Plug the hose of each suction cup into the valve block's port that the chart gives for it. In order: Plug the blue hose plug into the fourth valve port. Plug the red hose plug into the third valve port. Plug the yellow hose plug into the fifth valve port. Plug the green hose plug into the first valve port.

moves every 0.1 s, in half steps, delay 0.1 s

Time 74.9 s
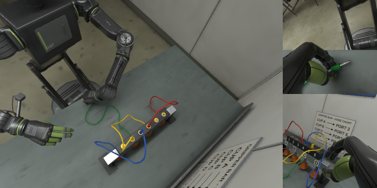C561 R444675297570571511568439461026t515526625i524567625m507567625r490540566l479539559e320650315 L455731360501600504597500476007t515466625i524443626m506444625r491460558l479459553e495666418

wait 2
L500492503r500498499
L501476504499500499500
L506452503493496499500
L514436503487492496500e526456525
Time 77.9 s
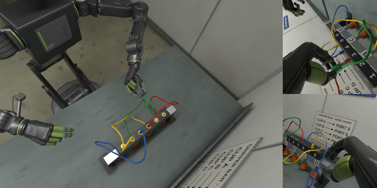C561 R444675298570571511568439461026t515526625i524567625m507567625r490540566l479539559e320650315 L521671344567529432573488567007t514466625i524443626m506444625r490457556l478459551e513655467

L575480464470482488500
L576482460472484489500
L569488458482488493500
L558492461
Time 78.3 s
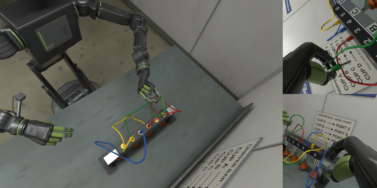C561 R444675297570571511568439460026t515526625i524567625m507567625r490540566l479539559e320650315 L537666336577509437563499578007t514466625i524443626m506444625r490457556l478459551e511668459

L542492469
L528494477499500499500
L514498489
hold
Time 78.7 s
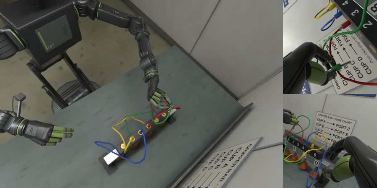C561 R444675297570571511568439460026t515526625i524567625m507567625r490540566l479539559e320651315 L547666329579506439561500579007t514466625i524443626m506444625r490457556l478459551e510664450

hold
hold
L499512507497500500500
L500528508494500503500
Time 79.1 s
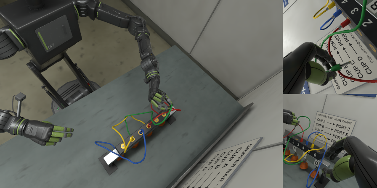C561 R444675298570571511568439461026t515526625i524567625m507567625r490540566l479539559e320650315 L548667328579505439561501579007t514466625i524443626m506444625r490457556l478459551e510665450

L501540510492500509500
L501540510489500511500
L497536509489500511500
L497528506490500507500
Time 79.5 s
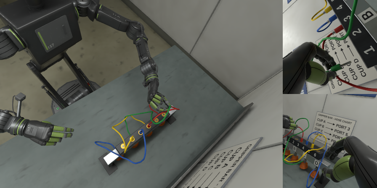C561 R444675298570571511568439460026t515526625i524567625m507567625r490540566l479539559e320650315 L548675330578507438561509579007t514466625i524443626m506444625r490457556l478459551e508674451

L499514504494500503500
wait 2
L500498503
hold
L499502501500498503500
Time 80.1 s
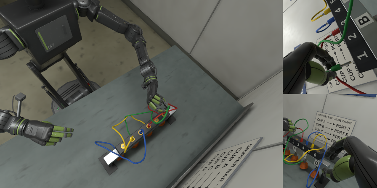C561 R444675298570571511568439461026t515526625i524567625m507567625r490540566l479539559e320650315 L548678330578506438561514578007t514466625i524443626m506444625r490457556l478459551e506679451

L499506501501498504500
L499510501
L500512503
L500514503
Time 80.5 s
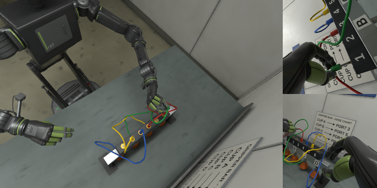C561 R444675297570571511568439460026t515526625i524567625m507567625r490540566l479539559e320650315 L548680330579508439560514579007t514466625i524443626m506444625r490457556l478459551e506680451

L500512503
hold
hold
hold
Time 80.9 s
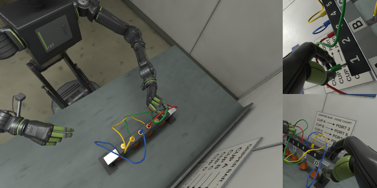C561 R444675297570571511568439460026t515526625i524567625m507567625r490540566l479539559e320650315 L548682330579508439560514579007t514466625i524444626m506444625r490457556l478459551e505682451

hold
hold
hold
L500504503
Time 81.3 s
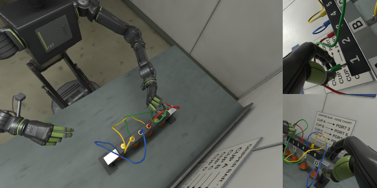C561 R444675297570571511568439460026t515526625i524567625m507567625r490540566l479539559e320650315 L548682330579508439560514579007t514466625i524444626m506444625r490457556l478459551e505682451

L500510503
L500514503
L500516503
L500516503501500501500
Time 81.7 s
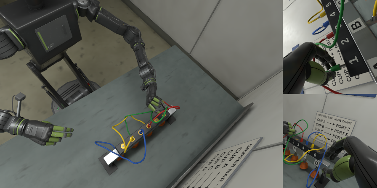C561 R443675298570571511568439461026t515526625i524567625m507567625r490540566l479539559e320650315 L548683330579507439560514579007t513466625i524444626m506444625r490457556l478459551e505682450

L501514504
hold
hold
L501514504t505473489i497514494m500512494
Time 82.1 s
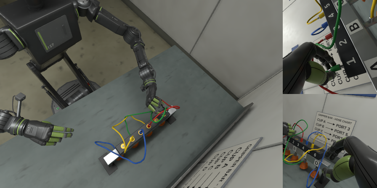C561 R444675297570571511568439461026t515526625i524567625m507567625r490540566l479539559e320650315 L548684330578508438560514578007t513466625i524444626m506444625r490457556l478459551e505683450

L504526504t506466485i496517493m499515493
L506534506t507466484i496518492m499515492
L507538504t508466484
L507544504t510466484
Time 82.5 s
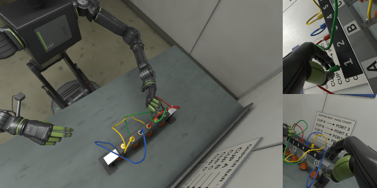C561 R443675298570570511568439461026t515526625i524567625m507567625r490540566l479539559e320650315 L548686330578507438561515578006t508465624i520444626m504444625r490457556l478459551e504684450

L509548506i500519492
L509544506
hold
hold
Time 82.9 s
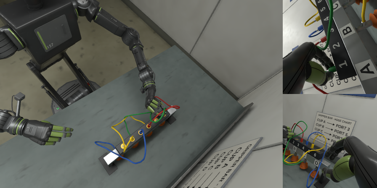C561 R443675298570570511568439461026t515526625i524567625m507567625r490540566l479539559e320650314 L548689330578506438561515578006t507465624i517443626m504444625r490457556l478459551e503686450

L507518504
L507508504
L506500503
L506494503
L504492504
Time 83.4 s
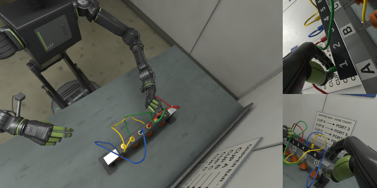C561 R443675297570571511568439461026t515526625i524567625m507567625r490540566l479539559e320650314 L548688330578508438560514578006t508465624i517443626m504444625r490457556l478459551e504685450

L504490504
L504490504
hold
Lt508466484
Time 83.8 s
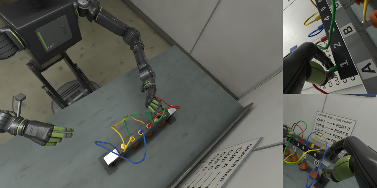C561 R444675297570571512568439460026t515526625i524567625m507567625r490540566l479539559e320650315 L548688330578509438560514579006t509465624i517443626m505444625r490457556l478459551e504684451

hold
Lt506473490i503518493m500512495
L503496503t502491497i501505498m500504498
L503500503t500501500i499499500m500499500
L500502506t500503500i497497500m500497500
L497500509t500504500i498495500m500495500
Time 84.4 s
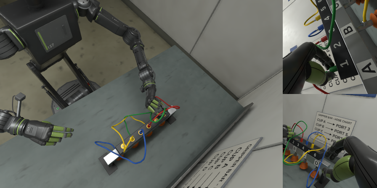C561 R444675298570571511568439461026t515526625i524567625m507567625r490540566l479539559e320650315 L548688330578509438560514579009t509467624i518442626m505443625r490457556l478459551e504685450

L490498516t504516500i500483500m500482500r500500503l500500503
L480494523t504524500i500479500m501471499r500501504l500501503
L466490537t504519500i503480500m501478500r500502507l501502506
L458482551t503510500i505489499m501490500r500501504l500501503
